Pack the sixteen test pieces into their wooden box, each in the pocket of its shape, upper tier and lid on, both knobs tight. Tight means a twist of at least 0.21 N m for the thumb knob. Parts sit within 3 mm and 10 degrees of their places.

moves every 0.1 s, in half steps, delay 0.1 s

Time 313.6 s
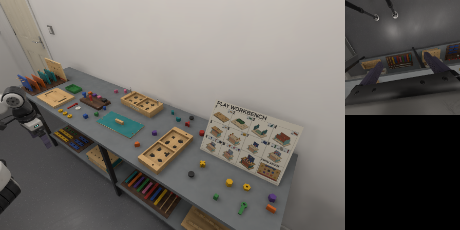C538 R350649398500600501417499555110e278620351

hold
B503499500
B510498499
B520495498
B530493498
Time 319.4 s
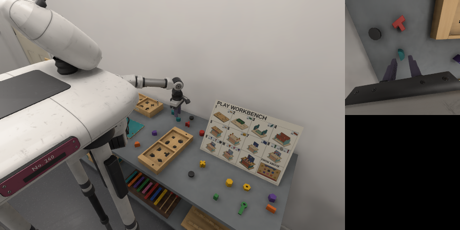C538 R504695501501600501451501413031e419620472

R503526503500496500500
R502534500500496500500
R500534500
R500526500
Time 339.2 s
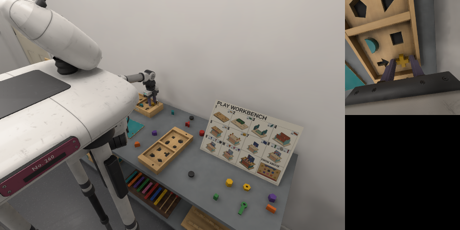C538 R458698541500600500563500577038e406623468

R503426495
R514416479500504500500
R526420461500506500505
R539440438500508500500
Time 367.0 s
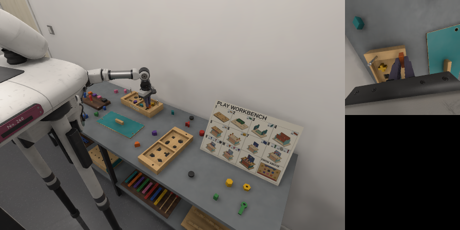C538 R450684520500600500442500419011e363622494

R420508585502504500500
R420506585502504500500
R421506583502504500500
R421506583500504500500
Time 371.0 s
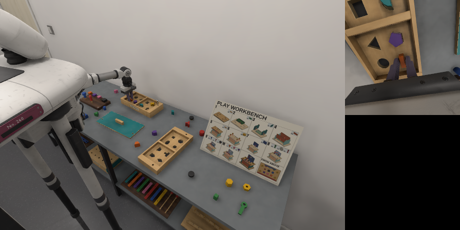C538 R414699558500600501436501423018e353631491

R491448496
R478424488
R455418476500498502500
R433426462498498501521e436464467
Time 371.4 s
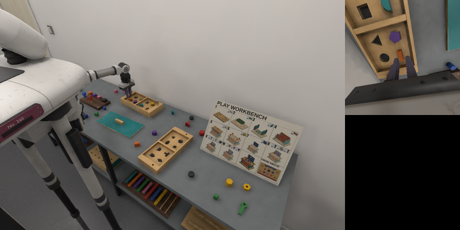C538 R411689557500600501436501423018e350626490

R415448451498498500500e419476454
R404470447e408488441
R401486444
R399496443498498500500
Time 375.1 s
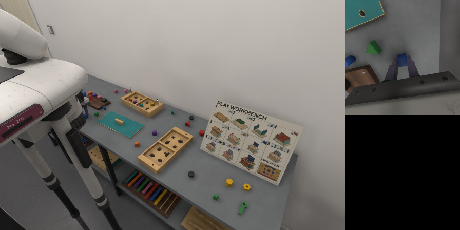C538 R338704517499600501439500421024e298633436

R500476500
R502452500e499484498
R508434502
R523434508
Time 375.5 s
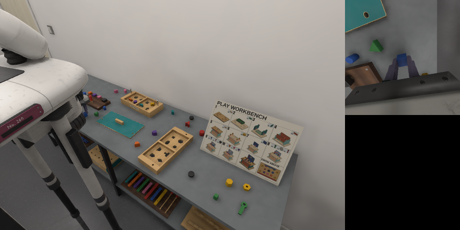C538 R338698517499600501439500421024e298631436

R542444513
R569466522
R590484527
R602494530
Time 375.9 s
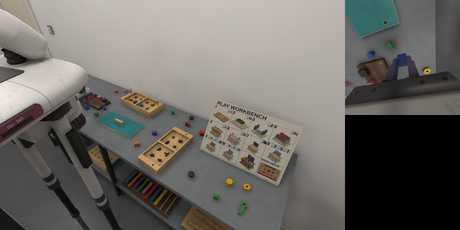C538 R347687520499600501439500421024e300625442

R606498531
R605500533500502500500
R605500533
R605500533
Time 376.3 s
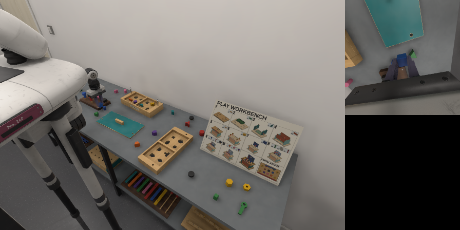C538 R373686527499600500439500421024e313624463

R605500533
R605500533500502498500
R606502531
R608502532
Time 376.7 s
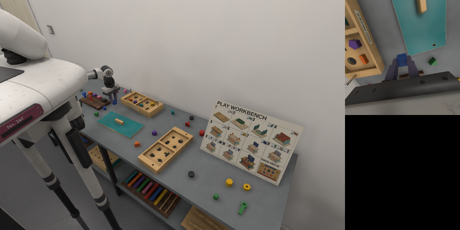C538 R393686533499600500438500421024e324624475

R607500534
R605500533502502500500
R605500533
R605502533
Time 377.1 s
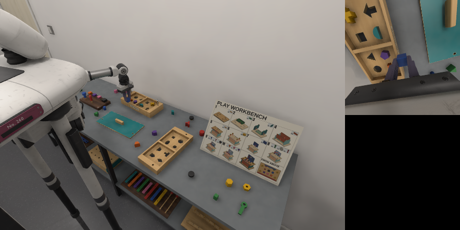C538 R417686540500600500437500422024e343624487

R603506533
R592510528
R577512524
R553510518
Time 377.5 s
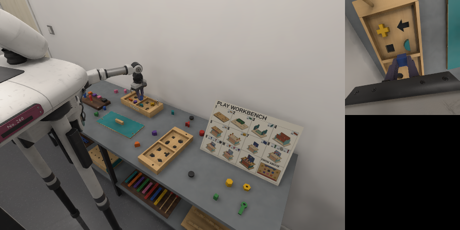C538 R439687547499600500437500422024e365626495

R532508510
R515504506
R505502503500502500500
hold
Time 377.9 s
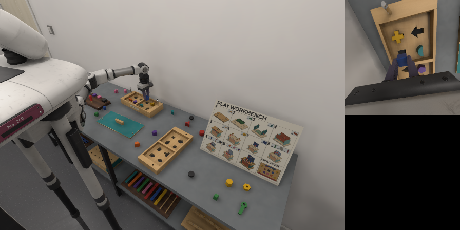C538 R447689549500600501437500422024e374627496

hold
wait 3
R498504500
R498510500
R498520500
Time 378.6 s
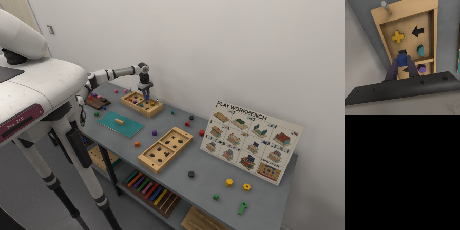C538 R447690549500600500437500423024e374628496

R500528500500500498500
R500530500
R500528500
R500522500
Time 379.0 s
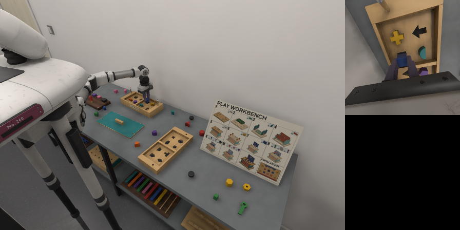C538 R447695549500600501437501423024e373631496

R500518498
R500512500
R500506500
hold
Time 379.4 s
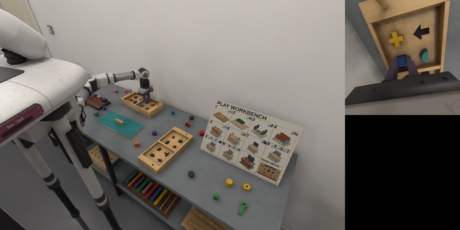C538 R447699549500600501437501423024e373632496

hold
R500500500500500500515
R500500500500500500507
hold
hold
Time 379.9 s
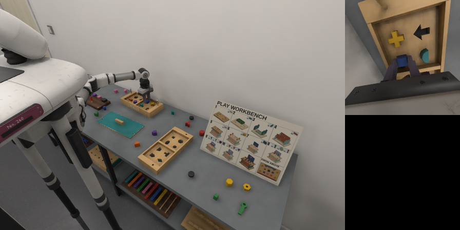C538 R447699549500600501437501423031e373632496

hold
hold
R500488500
R500476500
R494462499
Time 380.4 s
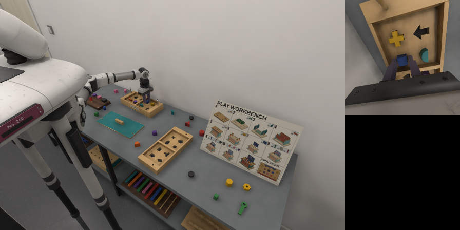C538 R447697549501600501437501423031e373632496

R485458496500504502500
R464468489500510500500
R441486481500514500510
R416496474500518500500e412504480
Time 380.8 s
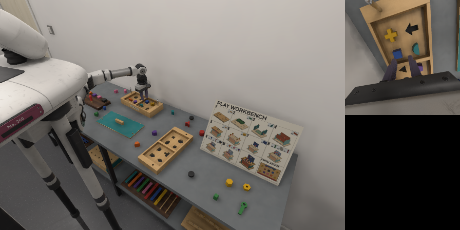C538 R439690547500600501432501427031e365627495

R401498468500524500500e400502470
R393500466498526500500e400500464
R391500466498526501500
R391500466498526501500
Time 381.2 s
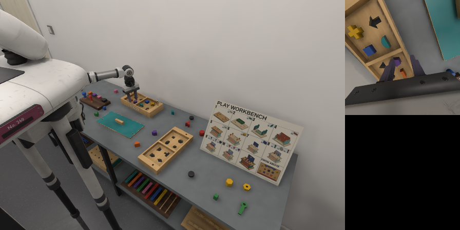C538 R420690541500600501421501439041e348628489

R391502466500526502500
R393500466500526500500
R391500466498526500500
R391500466498524500500
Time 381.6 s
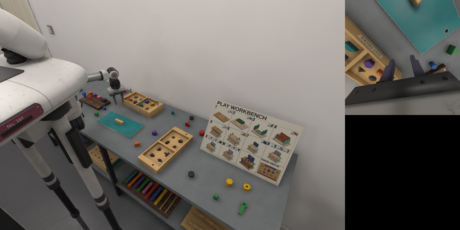C538 R396690534500600502410501456041e328627478

R393500466500524502500
R393500466500526502500
R394502469498526500500
R406510472498522500500
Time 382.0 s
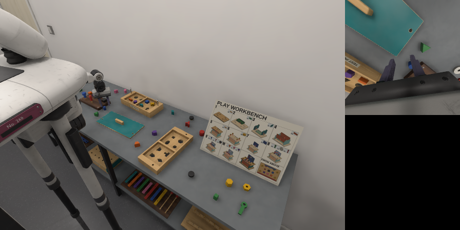C538 R372690527500600501404500474041e312626462

R422524476500518502500
R445540482500514502500e477524461
R466550489500508500500
R483548496500504500500
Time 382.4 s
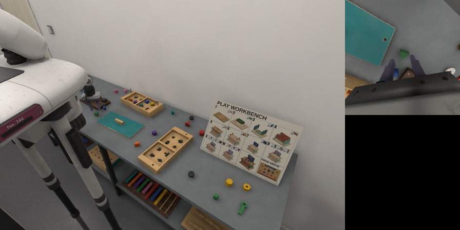C538 R357696522500600501401500486041e304628449

R494540499
R500526500
R502512499
R500504500
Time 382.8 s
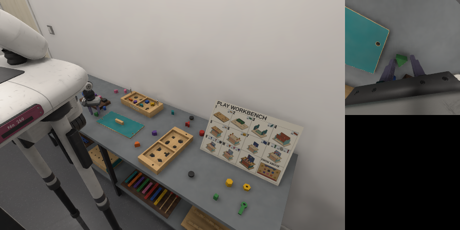C538 R355704522500600501401500487041e303633448

hold
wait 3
R500498500500500500477
hold
hold
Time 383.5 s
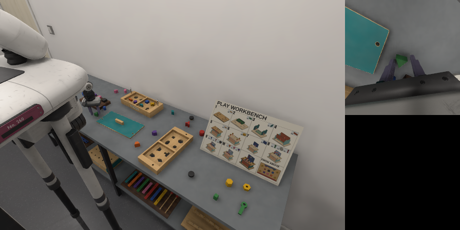C538 R355704522500600501401500487041e303633448

hold
hold
hold
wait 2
R500492500500500500490
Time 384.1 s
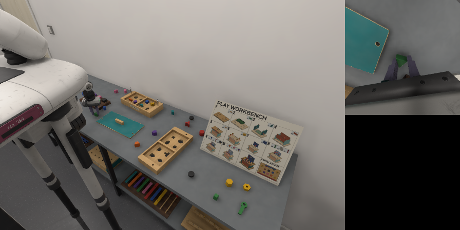C538 R355704522500600501401500487026e303633448

R500478500
R502454500
R506436501
R518434511500502500500
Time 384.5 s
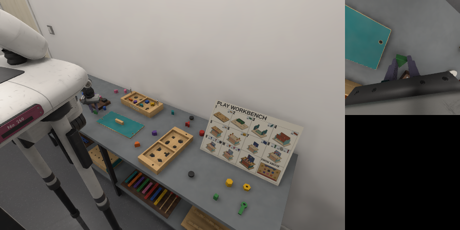C538 R356697522499600501401500487025e303630448

R536444520498504500500
R560462532498506500500
R578482541500508500500
R589494546502510500500
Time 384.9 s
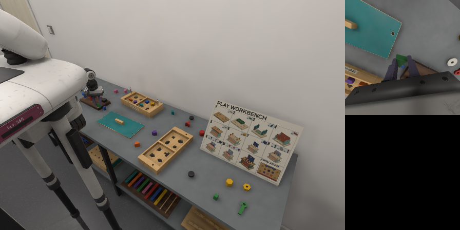C538 R368686528500600500400500491025e310624459

R595498549500512500500
R596500551500512500500
R597502550502510500500
R597500550502510500500
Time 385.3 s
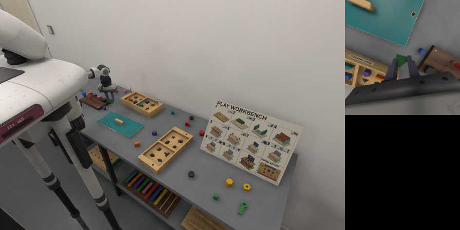C538 R387686538500600500400500499025e321624471

R595500549500510498500
R595500549500510498500
R596500551502510500500
R597502550502512500500
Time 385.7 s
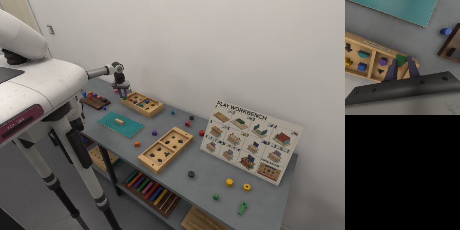C538 R408686548500600500400500506025e339625485

R593506549502512500500
R580510543502510499500
R567512536502506499500
R545510524500504500500
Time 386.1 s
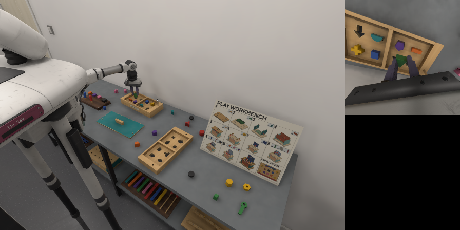C538 R428688558500600500401500515025e364627494

R527508515500504500500
R512504509
R503502503
hold
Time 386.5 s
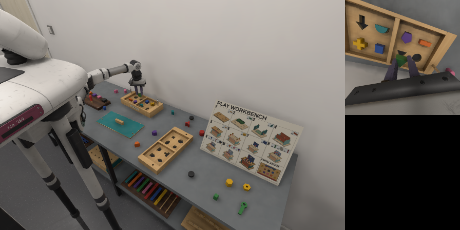C538 R432689560500600500401500516025e369628496

hold
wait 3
R500504500
R500512500
R500522502
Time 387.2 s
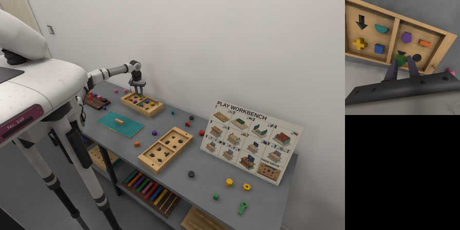C538 R432690560500600500401500516025e369628495

R500528502
R500530500
R500528498
R500524500
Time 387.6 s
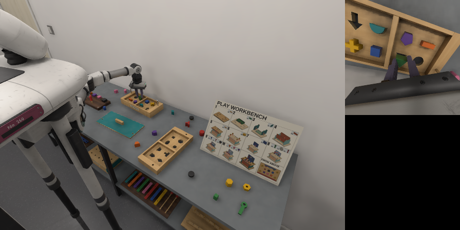C538 R432695561500600500401500516025e369631496

R500520500
R500512500502498500500
hold
R498502500500500500500
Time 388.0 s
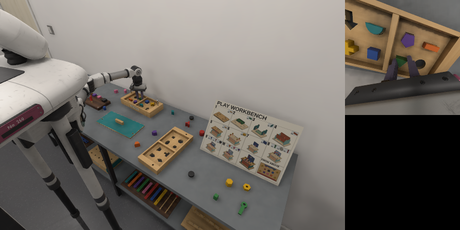C538 R432699561500600501401500516025e369633496

hold
hold
R500502500500500500515
R500502500500500500507
hold
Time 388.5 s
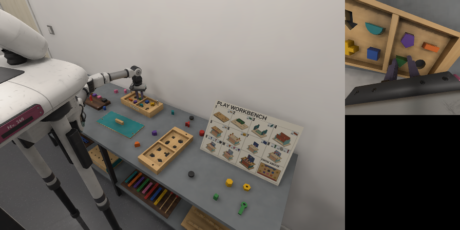C538 R432699560501600501401500516025e369633496

hold
hold
hold
hold
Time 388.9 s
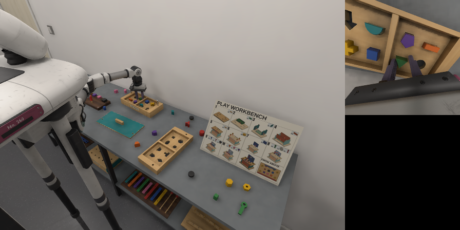C538 R432699560500600501401500516032e369633496

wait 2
R500490500
R500476500500498500500
R508448494500492500500
R519426484500482500500
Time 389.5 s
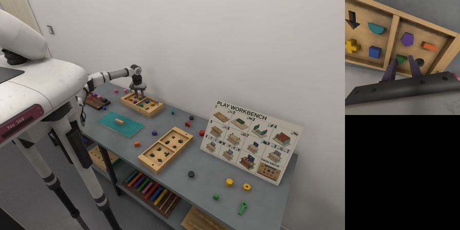C538 R433693560500600501401500513032e368630495

R539418467500462500500
R558428451500444500513
R574448436498428500500
R582470430498420500500
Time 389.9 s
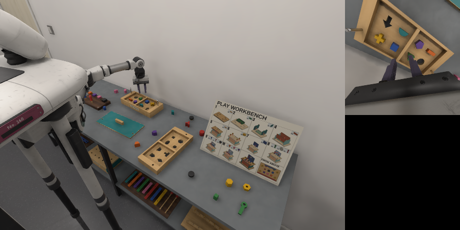C538 R442679552500600501402501482032e370623495

R585488425498416500500e538494506
R585498425500414500500
R587502425500414500500
R587500427498414500500
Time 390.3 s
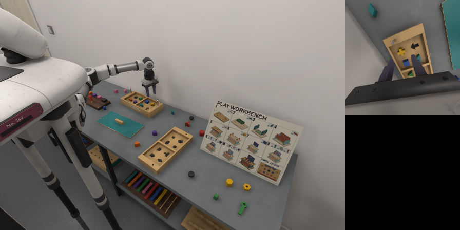C538 R460677536500600501431501427045e377620496

R585500427498414500500
R585500427500414500500
R585500425500414500500
R585500425500414498500
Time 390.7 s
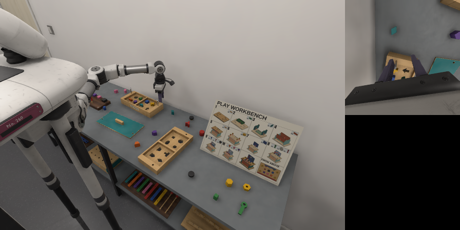C538 R479676520500600500489500401045e390618496

R587500427500414498500
R587500427500414500500
R585500427500414500500
R585500427500414500500
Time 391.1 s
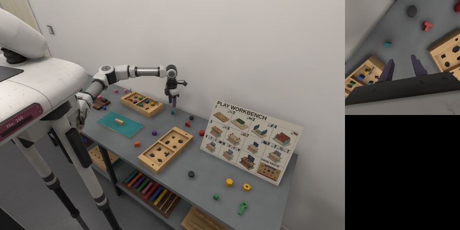C538 R498677503500600500551500414045e406616493

R587500427500414500500
R587500427500414500500
R587504427500414498500
R585508427502414499500
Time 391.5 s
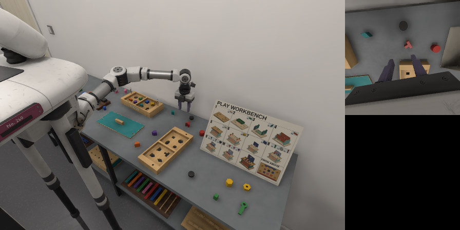C538 R517677487500600500592500462045e424615486

R585526427502416500500
R582546430500420500500
R569566441500430498500
R553578454500444498500
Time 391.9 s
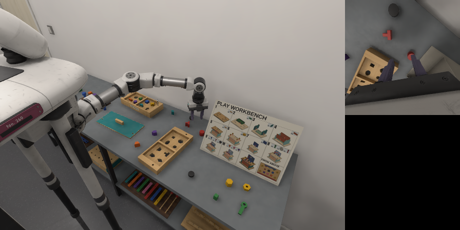C538 R534684471500600500598501522045e442618474

R535578470500464498500
R521570483500480498500
R508554494
R500538500
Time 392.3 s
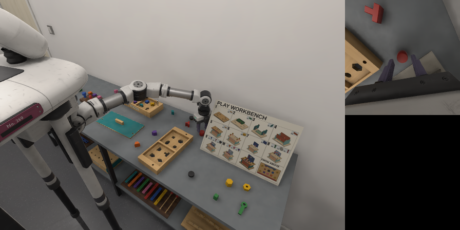C538 R541700465500600500589500545045e451627466

R500522500
R500512500
hold
hold
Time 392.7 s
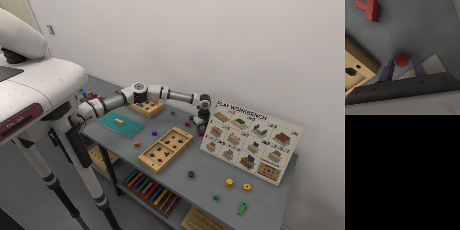C538 R541704465501600500589500545045e452631466

hold
hold
hold
R500500500500500500477
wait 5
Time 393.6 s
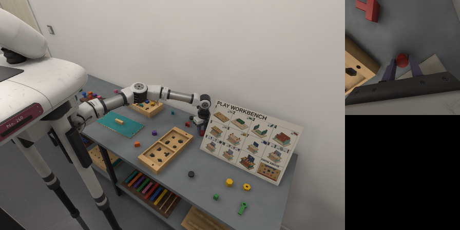C538 R541704465501600500589499545031e452630466

hold
hold
hold
R500500500500500500490
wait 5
R500490500
R500474500
R498446501
R492422506500498502500
